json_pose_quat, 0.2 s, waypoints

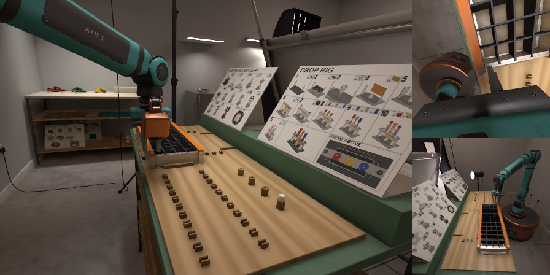R 513 259 79, 0 0 -100, 98 -18 0, 28. Camera 314 -360 299, 52 81 -27, 85 -53 5
{"arm": {"position": [0.513, 0.259, 0.079], "rotation": [0.001, -0.767, -0.641, 0.000], "gripper": 0.028}}

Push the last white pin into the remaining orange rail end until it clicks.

{"arm": {"position": [0.528, 0.232, 0.104], "rotation": [0.001, -0.767, -0.641, -0.001]}}
